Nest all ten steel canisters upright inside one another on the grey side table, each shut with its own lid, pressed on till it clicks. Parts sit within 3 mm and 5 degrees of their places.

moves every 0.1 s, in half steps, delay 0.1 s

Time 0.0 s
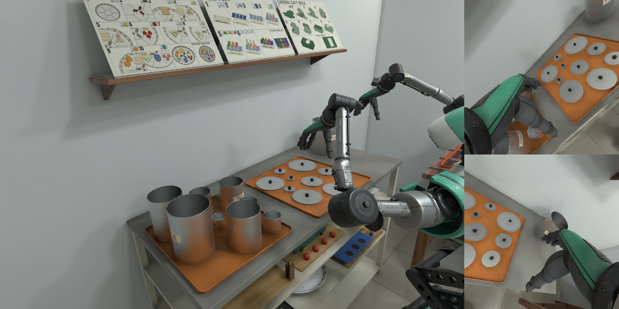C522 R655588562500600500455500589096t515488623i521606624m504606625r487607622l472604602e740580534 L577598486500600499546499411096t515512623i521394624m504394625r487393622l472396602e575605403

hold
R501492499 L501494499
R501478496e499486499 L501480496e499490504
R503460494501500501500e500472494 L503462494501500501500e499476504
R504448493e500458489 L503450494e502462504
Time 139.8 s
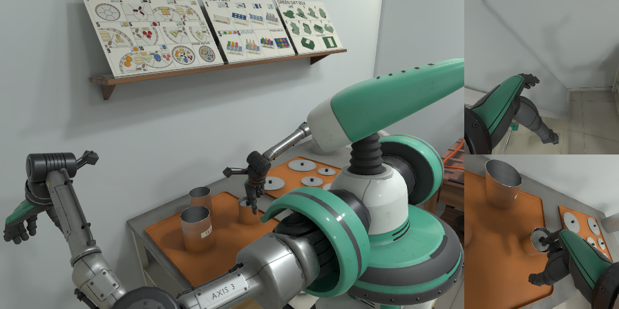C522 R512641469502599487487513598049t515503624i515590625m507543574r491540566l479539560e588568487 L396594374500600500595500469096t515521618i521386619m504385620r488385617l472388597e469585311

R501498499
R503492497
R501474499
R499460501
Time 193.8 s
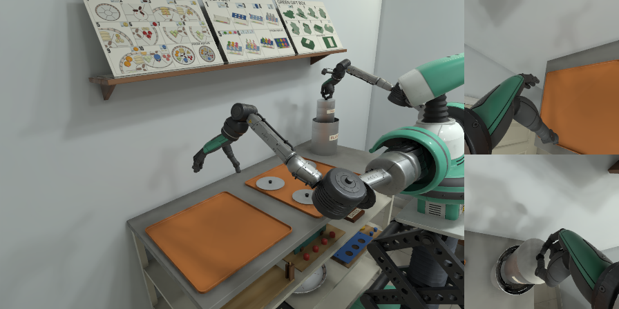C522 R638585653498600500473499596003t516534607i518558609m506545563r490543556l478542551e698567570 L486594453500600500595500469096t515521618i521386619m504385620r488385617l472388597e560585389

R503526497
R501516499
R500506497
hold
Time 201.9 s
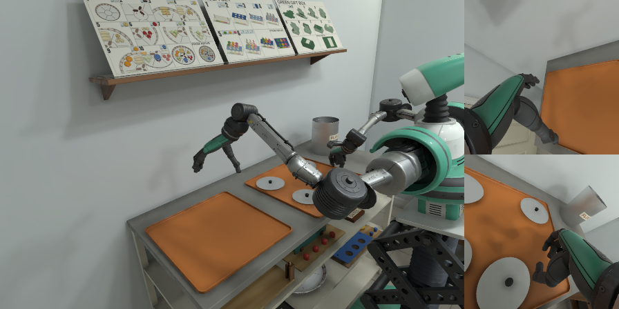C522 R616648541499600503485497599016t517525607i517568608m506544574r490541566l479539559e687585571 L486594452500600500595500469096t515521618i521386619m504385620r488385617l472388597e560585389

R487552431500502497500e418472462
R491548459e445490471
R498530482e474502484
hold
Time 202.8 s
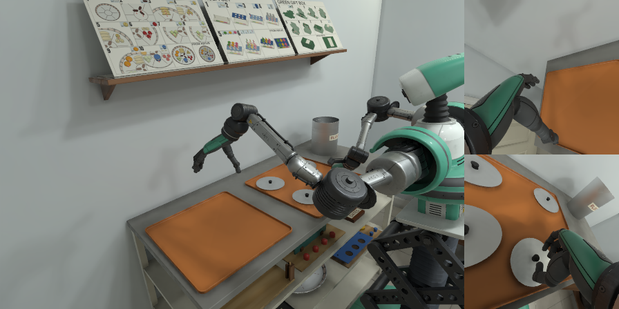C522 R614659528500600503486497599016t517525607i517568608m506544574r490541566l479539559e668581562 L486594452500600500595500469096t515521618i521386619m504385620r488385617l472388597e560585389

hold
hold
R500500500
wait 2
R499516499t500505500i500495500
R499530499
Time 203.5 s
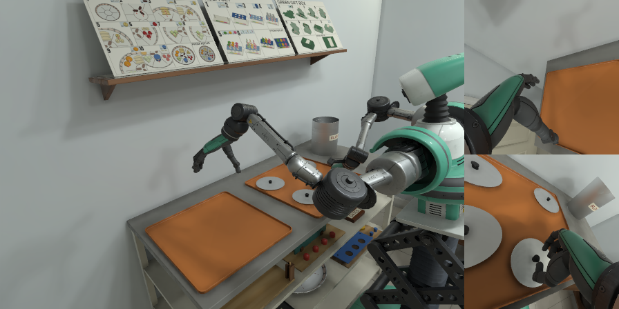C522 R614659529500600503486497599016t517525607i517568608m506544574r490541566l479539559e668581562 L486594452500600500595500469096t515521618i521386619m504385620r488385617l472388597e560585389

R499528499i500495500
R500516500i501495500
Rt501501500i501495500
Rt501502500i501495500
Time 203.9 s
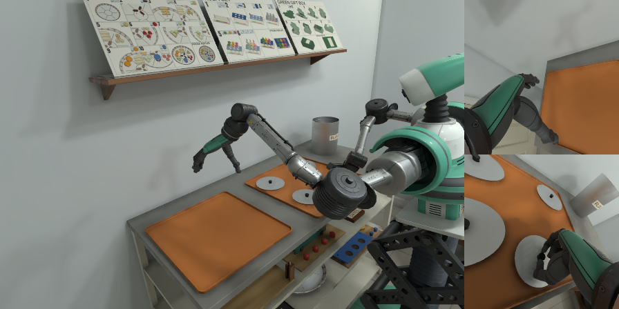C522 R613664528500600503486497599008t517530607i518563608m506544574r490541566l479539559e667584562 L486594452500600500595500469096t515521618i521386619m504385620r488385617l472388597e560585389

Rt500499500i500499500
Rt500502498i500497498m500500499r500500499
Rt500505497i501495496m500500497r500500497l500500498
Rt500507497i501493496l501500497
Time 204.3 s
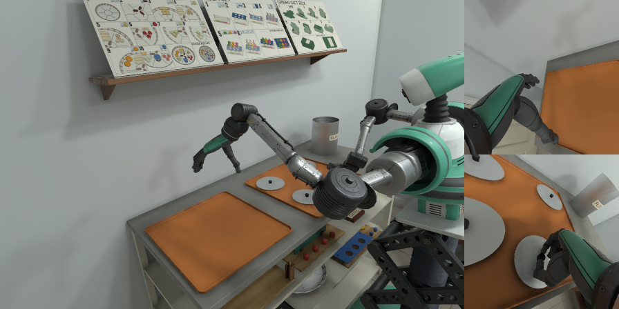C522 R613664528500600503486497599006t518531606i518560608m506544573r490541565l479539559e667584562 L486594452500600500595500469096t515521618i521386619m504385620r488385617l472388597e560585389

Rm500500497r500500497
Rt500507497i501492497m500500497r500500497l501501497
R500494500t501507497m500500497
R501468501m500500497r500500497l500500498
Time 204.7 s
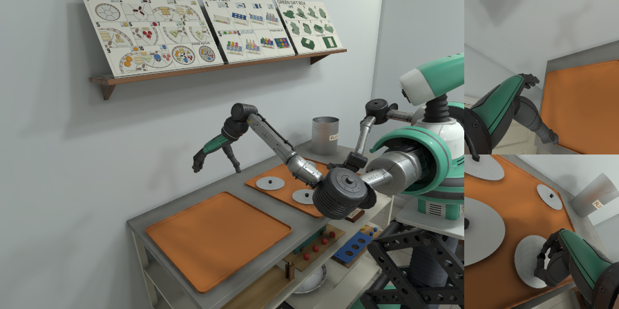C522 R613664528500600503486497599004t517533606i518559607m506544569r490540562l479539555e667584562 L486594452500600500595500469096t515521618i521386619m504385620r488385617l472388597e560585389

R502440507m500500497r500500497l500500498
R507418522500498500500
R510410539t500506497m500500497r500501497l500501498
R514416562500498500500
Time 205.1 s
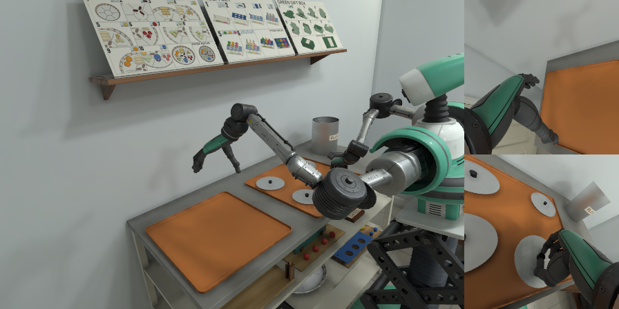C522 R614650532500600503485497599004t518533606i518559608m506544566r490540559l479540553e671577564 L486594452500600500595500469096t515521618i521386619m504385620r488385617l472388597e560585389

R516430577500496500500
R519444588m500501498r499501499l500501499
R521454595500498500500
R521458598500498500500
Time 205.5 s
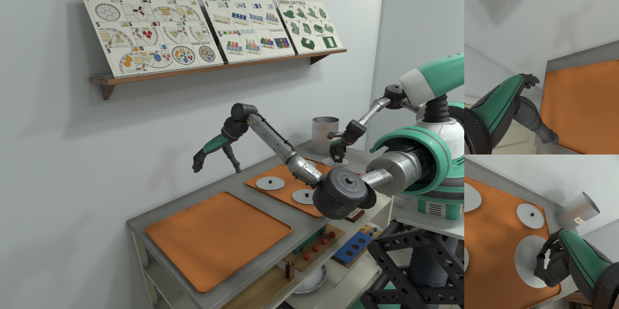C522 R618636549499600502483498599004t518533606i518559608m506544563r490542557l479541552e689569569 L486594452500600500595500469096t515521618i521386619m504385620r488385617l472388597e560585389

R520460600501496499500r500501499l500501499
R521460598
R521460598501498501500
R519462597501498501500
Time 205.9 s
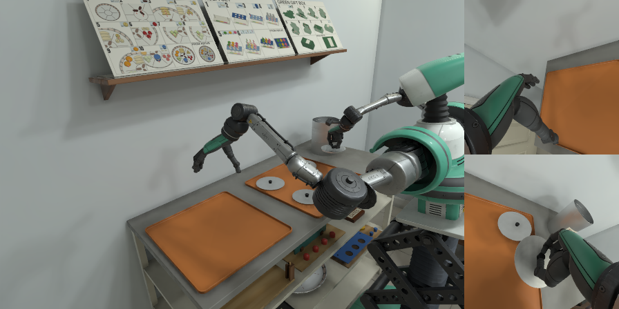C522 R622628571500600502481498598004t518533606i518559608m506545563r490543556l478542551e706568571 L486594452500600500595500469096t515521618i521386619m504385620r488385617l472388597e560585389

R521462598501498501500
R521460598501496501500
R521460598
R519460597500498500500
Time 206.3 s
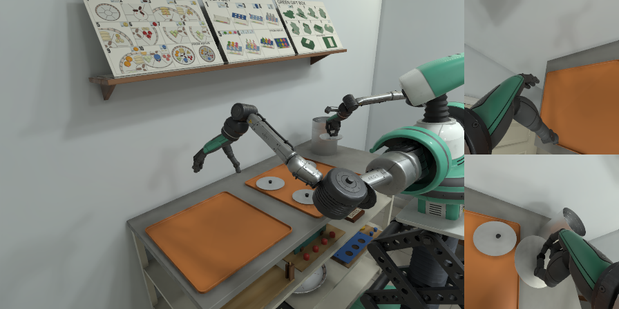C522 R627619593499600502478498598004t518533606i518559608m506545563r490543556l478542551e717569570 L486594452500600500595500469096t515521618i521386619m504385620r488385617l472388597e560585389

R519460597500498500500
R521460598501498501500
R521462598503498500500e500490497
R519462597503496500500
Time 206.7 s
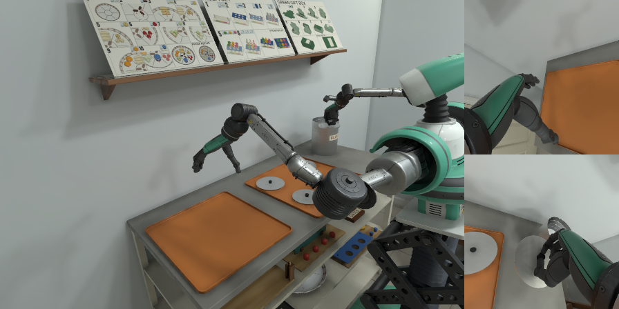C522 R631611614500600502477498597004t518533606i518559608m506545563r490543556l478542551e721570569 L486594452500600500595500469096t515521618i521386619m504385620r488385617l472388597e560585389

R519460597
R521462598501498501500
R518470598501498501500
R518490598501498501500
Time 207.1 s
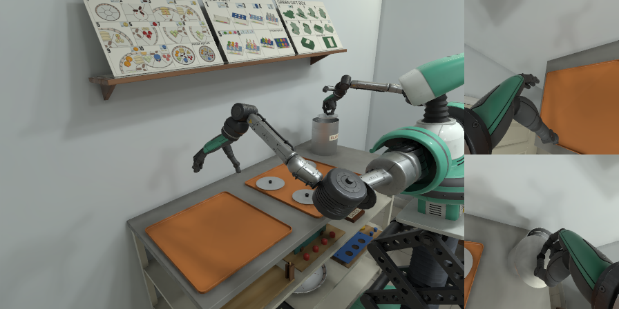C522 R636603636500600502475498597004t518533606i518559608m506545563r490543556l478542551e717568570 L486594452500600500595500469096t515521618i521386619m504385620r488385617l472388597e560585389

R518514590501496501500
R511540559
R502552527
R499534507
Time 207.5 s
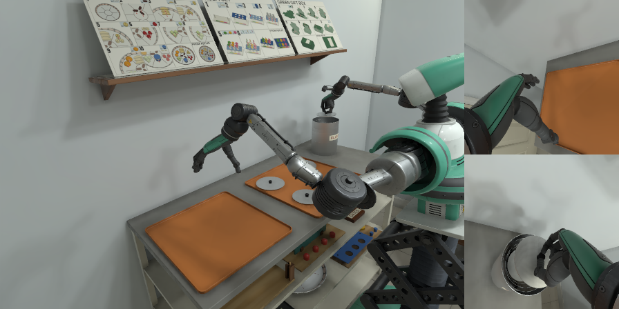C522 R639608652499600502472498596004t518533606i518559608m506545563r490543556l478542551e709570571 L486594453500600500595500469096t515521618i521386619m504385620r488385617l472388597e560585389

R500510500
hold
hold
R500510500t500507496i502490494l500500501
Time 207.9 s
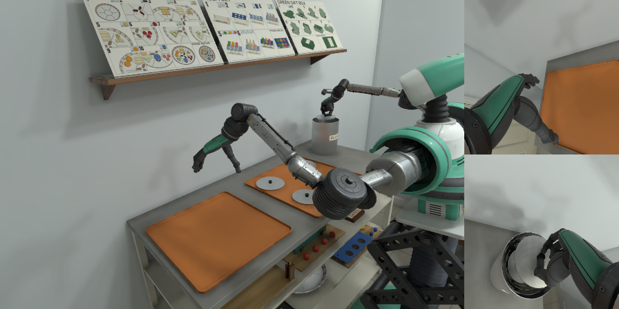C522 R639610653499600503473497596004t518533606i518559608m506545563r490543556l478542551e710572571 L486594452500600500595500469096t515521618i521386619m504385620r488385617l472388597e560585389

R500518500t500513493i503485491m500500501r500500501
R501522499t501516491i504482488
R501526499t502517491i504482489
R500532500t502517491r500501499
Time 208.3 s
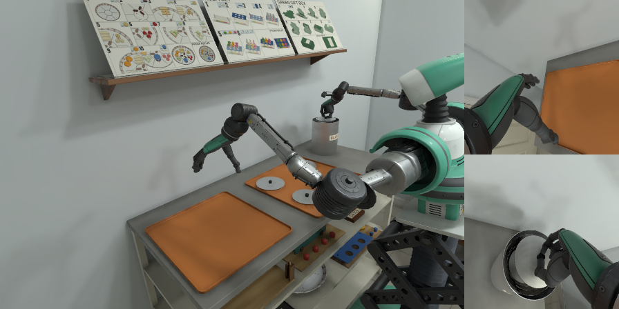C522 R639615653499600503473497596003t517533606i519559608m506545563r490543557l478542551e710573572 L486594453500600500595500469096t515521618i521386619m504385620r488385617l472388597e560585389

R500538500i504482489m500500499
R500540500l501500499
R500538500
R500532500
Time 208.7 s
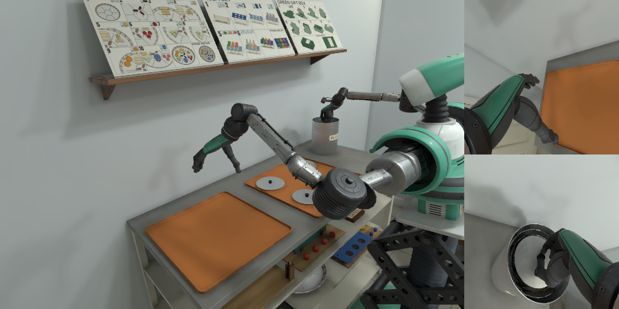C522 R639623653499600503473497596003t517533606i518558608m506545563r490543556l478542551e711576572 L486594453500600500595500469096t515521618i521386619m504385620r488385617l472388597e560585389

R500524500
R501520499
R501522499
R501528499
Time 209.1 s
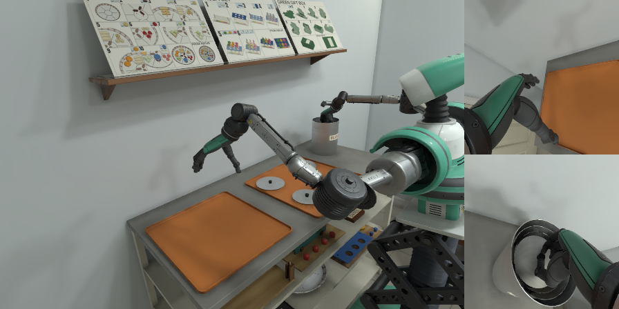C522 R639627653498600503473496596003t517533606i518559608m506545562r490543556l478542551e711578572 L486594452500600500595500469096t515521618i521386619m504385620r488385617l472388597e560585389

R501532499
R501532499
hold
hold
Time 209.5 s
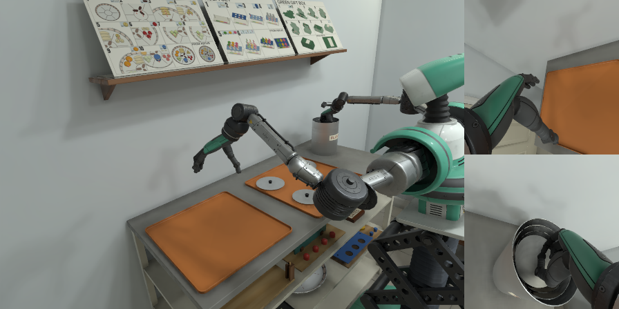C522 R639628652498600504473495596003t517534605i518560607m506545562r490543556l478542551e712579572 L486594452500600500595500469096t515521618i521386619m504385620r488385617l472388597e560585389

R501514501
R501502501
R501494501
R500490500
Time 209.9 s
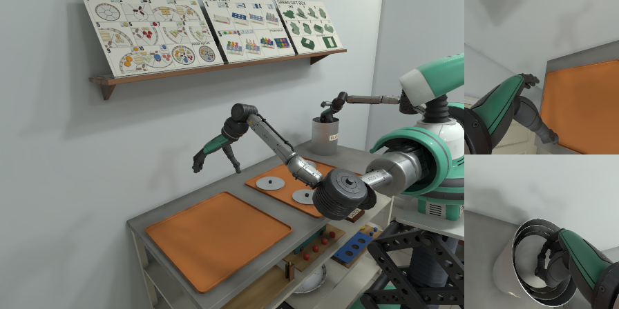C522 R639627653499600503473497596003t517534605i518559608m506545562r490543556l478542551e711578572 L486594452500600500595500469096t515521618i521386619m504385620r488385617l472388597e560585389

R501492499t503517490
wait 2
R501498499t502514493i503486492
R501500499t501505498i501495498
Rt500499500i500501500
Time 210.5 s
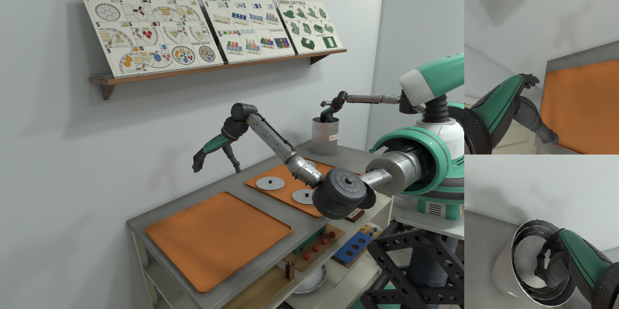C522 R639627653499600503473497596003t517534606i518559608m506545562r490543556l478542551e711578572 L486594453500600500595500469096t515521618i521386619m504385620r488385617l472388597e560585389

R500502500t500498500i500501500
Rt500498500i500501499
R500496500t500497500i500502499
R501470499t499495500i499506499m500500502r500499501l500499501e499484499
R501438499t500493500i499508500m500499506r500499502e498474496
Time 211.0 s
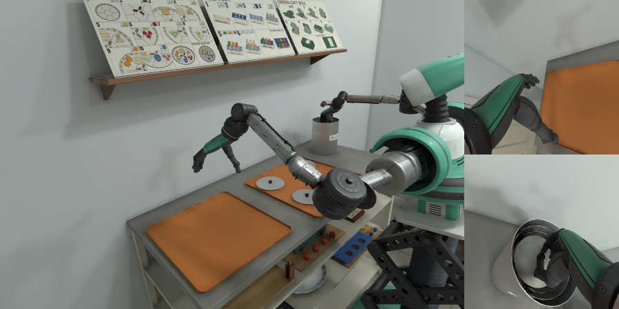C522 R639627653499600503473497596007t517531607i518561608m506545562r490543556l478542551e711578572 L486594452500600500595500469096t515521618i521386619m504385620r488385617l472388597e560585389

R498416493t500496500i499506500m500498507r500498506l501498505e498468493
R492412479501498499500i500502500m500499507r500499504l500499504
R477444449501496499500t500501500m500500506r500498507l501499506
R463486419499496499500r500499505l500499504
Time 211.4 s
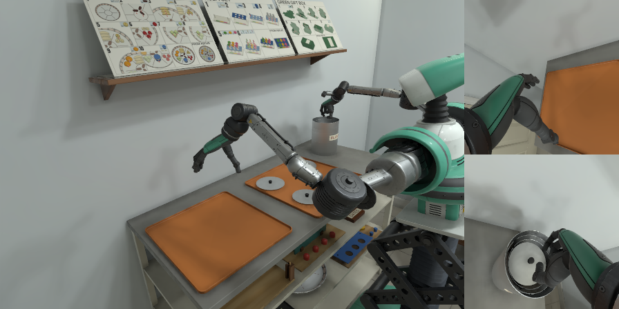C522 R638611651499600503472497596016t517525606i517569608m506543570r490541560l479540555e711572571 L486594452500600500595500469096t515521618i521386619m504385620r488385617l472388597e560585389

R460514408499496499500l501499504
R460526408500496500500m500500501r500500502
R458532407500496500500
R458534407499496499500
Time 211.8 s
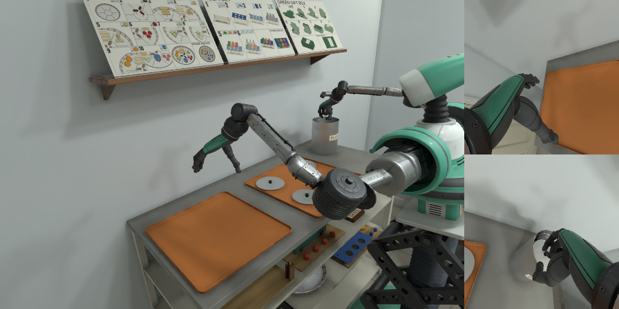C522 R629611632499600504469496595015t517526606i517568608m506543574r490540565l479539559e715570571 L486594452500600500595500469096t515521618i521386619m504385620r488385617l472388597e560585389

R457534408497494500500
R457536408497494500500e486496501
R460534408
R460532408500496500500
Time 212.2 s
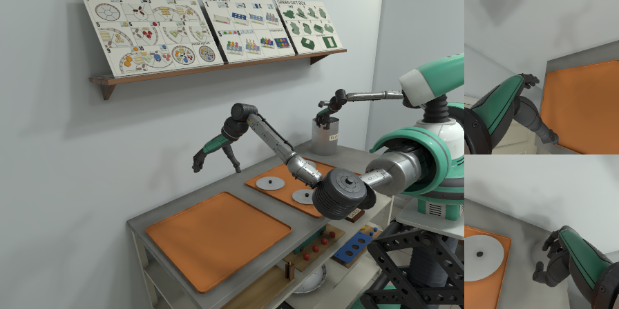C522 R620619612499600503466497594015t517526606i517568608m506543574r490540566l479539560e714571571 L486594452500600500595500469096t515521618i521386619m504385620r488385617l472388597e560585389

R460534408499494499500
R457534408499494499500
R457534408499496499500
R458534407499496501500
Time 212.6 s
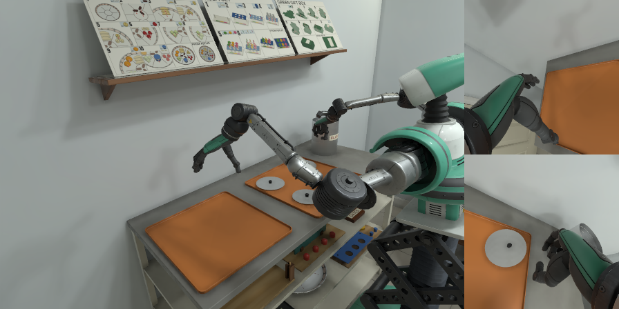C522 R611626592499600503463497593015t517526606i517568608m506543574r490540566l479539560e706571571 L486594452500600500595500469096t515521618i521386619m504385620r488385617l472388597e560585389

R460532408499494501500e445496495
R460532408
R458532410499496499500
R457532408500494500500
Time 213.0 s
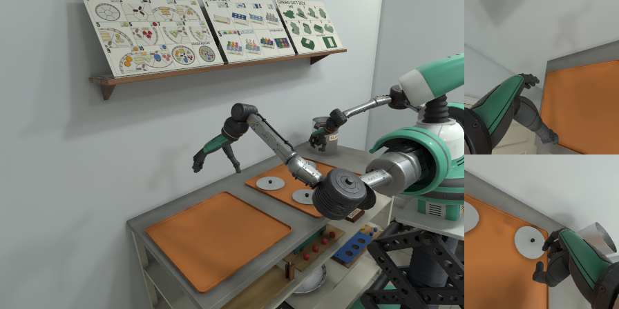C522 R602633572499600503460497591015t517526606i517568608m506543574r490540566l479539560e694570570 L486594452500600500595500469096t515521618i521386619m504385620r488385617l472388597e560585389

R458534407500494500500
R458534407
R458532410500496500500
R460534408499494501500
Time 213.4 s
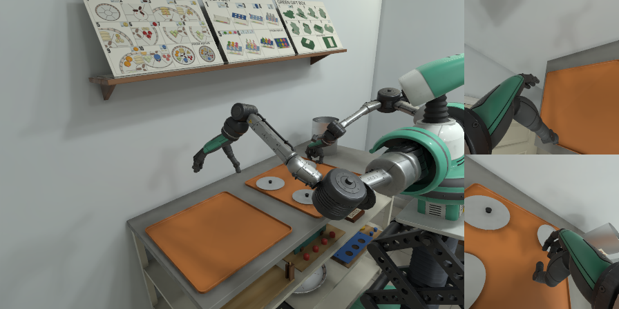C522 R593641551499600503457497590015t517526606i517568608m506543574r490540566l479539560e678573566 L486594452500600500595500469096t515521618i521386619m504385620r488385617l472388597e560585389

R460534408
R460534408500496500500
R460536411500494500500
R463542417
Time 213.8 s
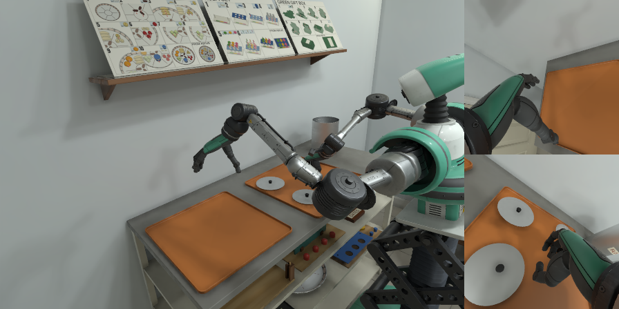C522 R584648531499600503454497589015t517526606i517568608m506543574r490540566l479539560e661577557 L486594452500600500595500469096t515521618i521386619m504385620r488385617l472388597e560585389

R473546437499496501500
R483544462e476550478
R492526485e493544493
hold
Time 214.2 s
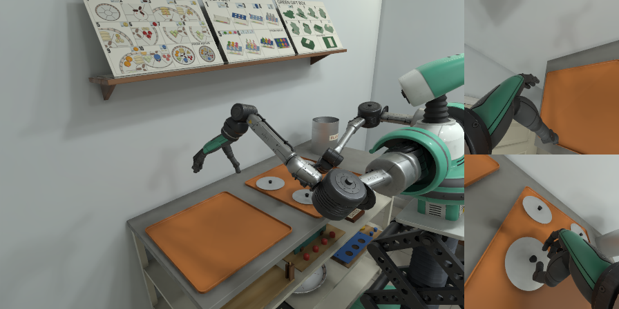C522 R577658517499600503451497587015t517526606i517568608m506543574r490540566l479539560e651585549 L486594452500600500595500469096t515521618i521386619m504385620r488385617l472388597e560585389

R501500501500500500500
hold
R500502500t500502500i500497500
R500516500t501505500i501495500e501522501
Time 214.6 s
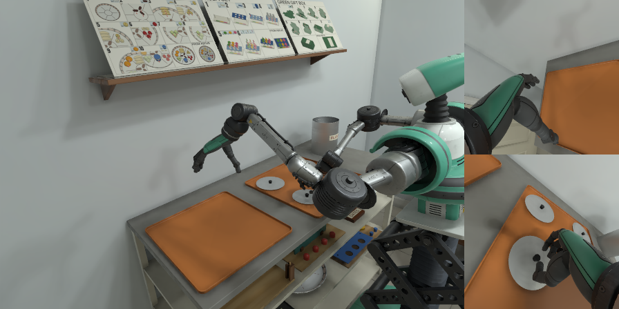C522 R577659517499600503451497587015t517526606i517568608m506543574r490540566l479539560e651588548 L486594452500600500595500469096t515521618i521386619m504385620r488385617l472388597e560585389

R499528501i501495500e503540503
R500524503i500495500e504538501
R500514503i500495500e504526501
R500506500t500501500i500495500e503512500
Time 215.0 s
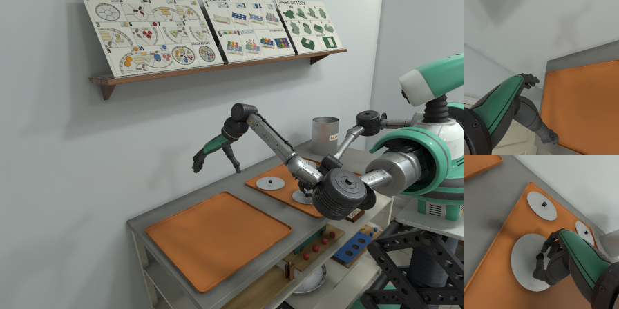C522 R577664517499600502451497587007t518531607i518563608m506543574r490540566l479539560e651594549 L486594452500600500595500469096t515521618i521386619m504385620r488385617l472388597e560585389

Rt500498500i501495500
Rt500500499i501498499
Rt500504498i501496497m500500498r500500498l500500498
Rt501508497i501495496m500500497r500500497
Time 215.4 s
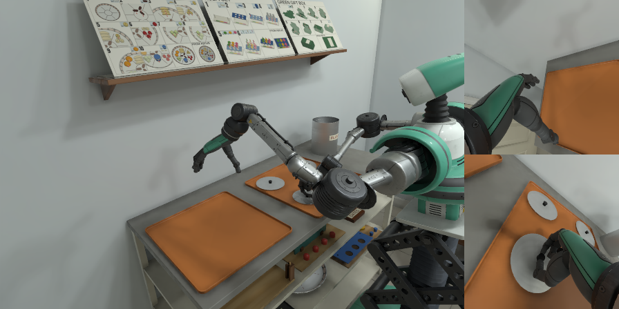C522 R577664517499600503451497587007t518530606i519559608m506543574r490540566l479539560e652595549 L486594452500600500595500469096t515521618i521386619m504385620r488385617l472388597e560585389

Rm500500497l501500497
Rt501508497i501493497m500500497r500500497
Rt500507497m500500497r500500497l501501497
R501496501m500500497
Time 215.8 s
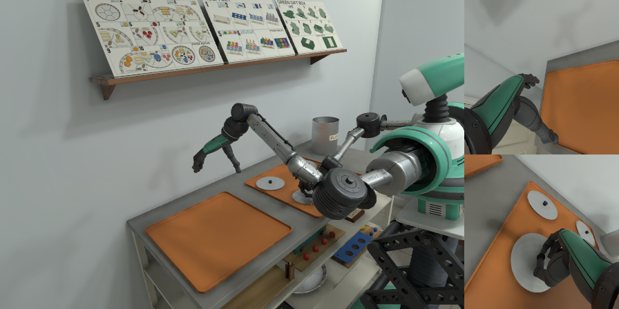C522 R577664517499600502451497587004t518533606i519559607m506543570r490540563l479539557e652595549 L486594452500600500595500469096t515521618i521386619m504385620r488385617l472388597e560585389

R502472504i501492497m500500497r500500497l500500498
R505442510500502500500m500500497l500500498
R514424529m500500497r500501497l500500498
R523422551500504500500
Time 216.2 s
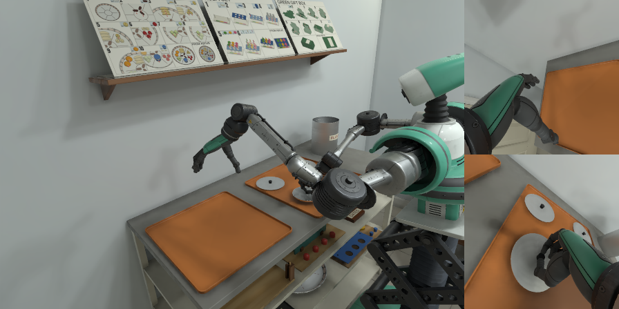C522 R577658518499600502451497587003t518533606i518559608m506543567r491540559l479539554e653592550 L486594452500600500595500469096t515521618i521386619m504385620r488385617l472388597e560585389

R532432568m500501498l500501498
R539444579500504500500m500501498r499501498
R540454586500504500500
R540460589500504497500
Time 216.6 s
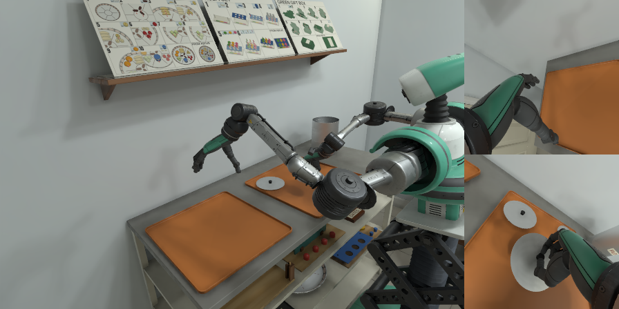C522 R584644532498600502454497589003t518533606i518559608m506544564r490541557l479540552e664584560 L486594452500600500595500469096t515521618i521386619m504385620r488385617l472388597e560585389

R542464590500504497500m500501499r500502499l500501499
R542464590500506500500
R542464590
R540464589500504500500
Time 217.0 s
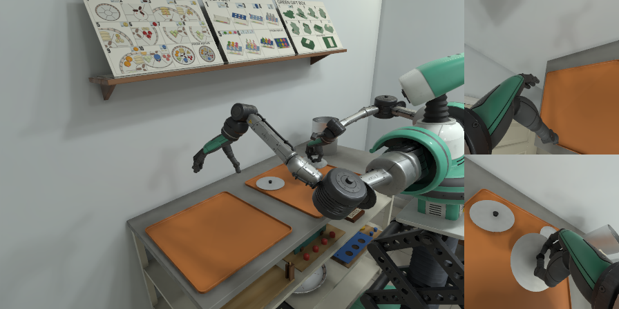C522 R593636551499600502457498590004t518533606i518559608m506545562r490543556l478541551e680580568 L486594452500600500595500469096t515521618i521386619m504385620r488385617l472388597e560585389

R542464588501504499500
R543464589501504499500
R542464590500506500500
R540464589
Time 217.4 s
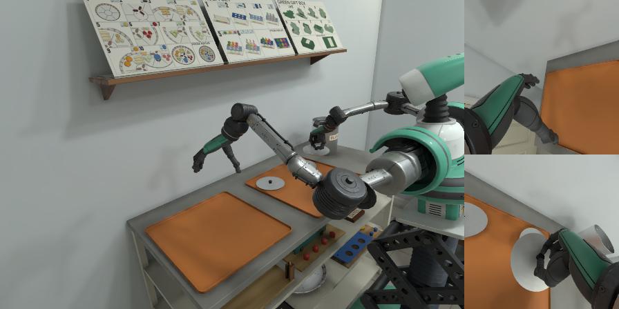C522 R602628571499600502459498591004t518533606i518559608m506545562r490543556l478542550e695577572 L486594452500600500595500469096t515521618i521386619m504385620r488385617l472388597e560585389

R540464589500504500500
R543464589503504500500
R543464589503504500500
R540462589500506500500
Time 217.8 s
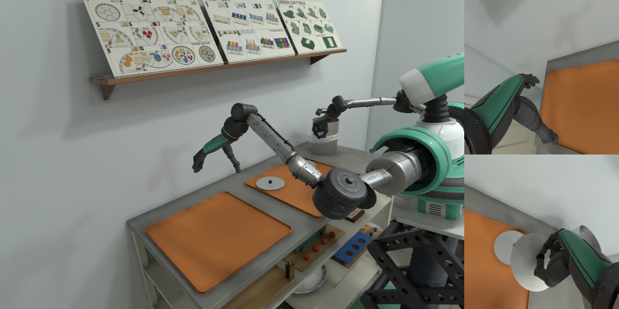C522 R611620591499600503462497593004t518533606i518559608m506545562r490543556l478542550e706576572 L486594452500600500595500469096t515521618i521386619m504385620r488385617l472388597e560585389

R540462589
R542464588500504500500
R543464589501504501500
R542464590501504501500
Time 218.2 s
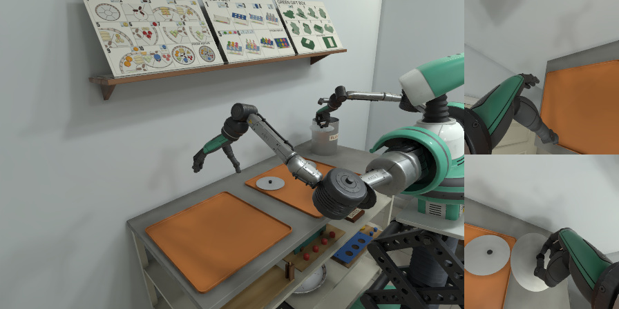C522 R620612611500600502465498594004t518533606i518559608m506545562r490543556l478542550e713576572 L486594452500600500595500469096t515521618i521386619m504385620r488385617l472388597e560585389

R542464590501506501500
R542464588
R542466588501504499500
R540474589501504499500
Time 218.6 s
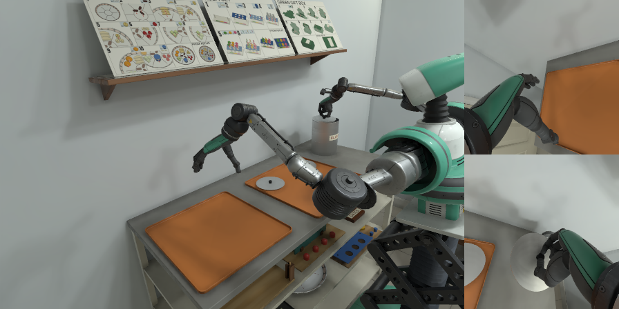C522 R629605630499600502468498595004t518533606i518559608m506545562r490543556l478542550e714575572 L486594452500600500595500469096t515521618i521386619m504385620r488385617l472388597e560585389

R539494588501504501500
R537518581501504501500
R525542553503504500500
R511550524503504500500
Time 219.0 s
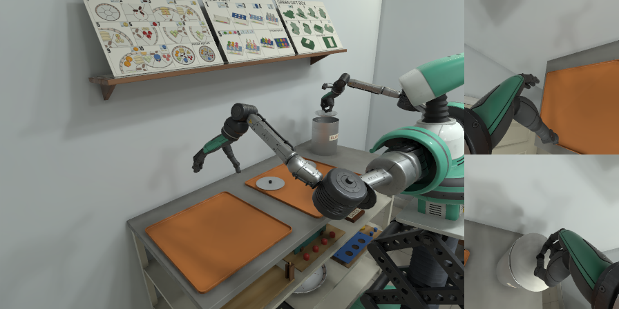C522 R638603649499600502471498596004t518533606i518559608m506545562r490543556l478542550e709575572 L486594452500600500595500469096t515521618i521386619m504385620r488385617l472388597e560585389

R503534506
R500512500
R499502499500500500500
hold
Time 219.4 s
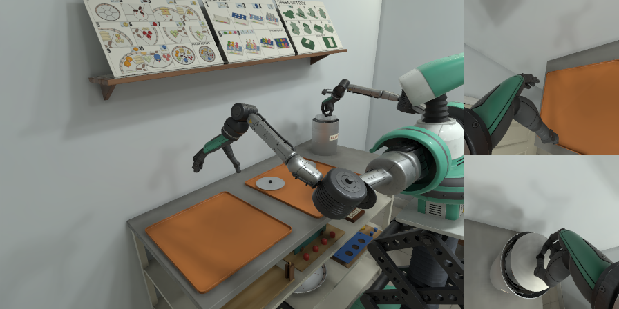C522 R639611653499600503473497596004t518533606i518559608m506545562r490543556l478542550e710577572 L486594453500600500595500469096t515521618i521386619m504385620r488385617l472388597e560585389

R499498499
Rt501508496i502490494m500500501l500500501
R500502500t502514493i503485491m500499501r500500501
R500508500497500500500t502516491i504483489
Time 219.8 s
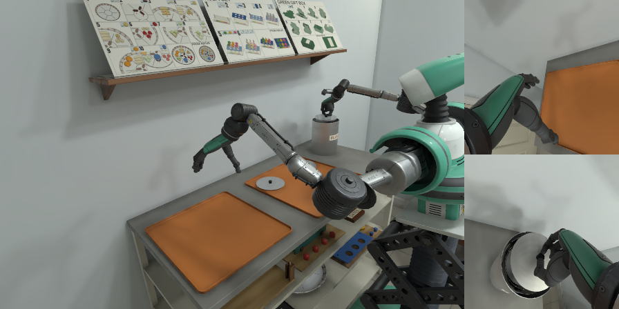C522 R639611653499600503473497596004t518533606i518559608m506545563r490543556l478542551e710577572 L486594453500600500595500469096t515521618i521386619m504385620r488385617l472388597e560585389

R500518500t502518490i504481488
R500526500r500500499
R501534501
R500538500m500501499
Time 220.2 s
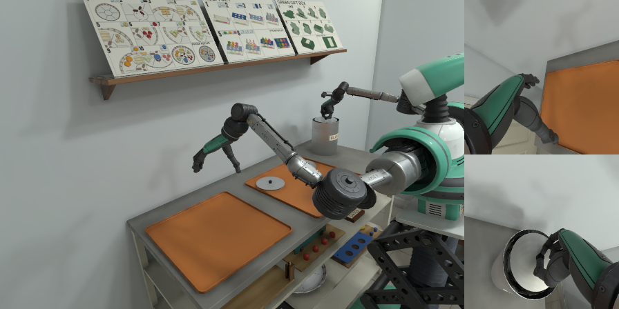C522 R639615653499600502473498596003t519533607i518558609m506545563r490543556l478542551e710579572 L486594452500600500595500469096t515521618i521386619m504385620r488385617l472388597e560585389

R501534499
R501528499
R500522500
R499518499
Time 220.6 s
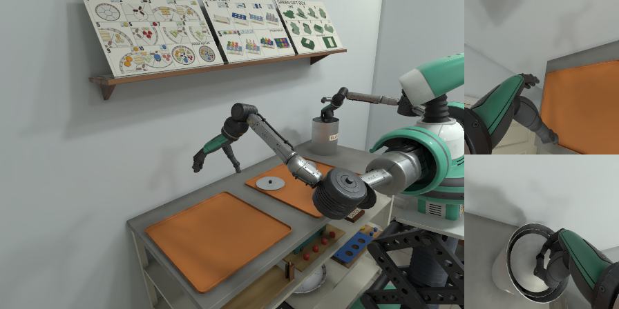C522 R639622653499600502473498596004t519533606i518558609m506545562r490543556l478542551e711582573 L486594453500600500595500469096t515521618i521386619m504385620r488385617l472388597e560585389

R501526499
R501532499
hold
hold
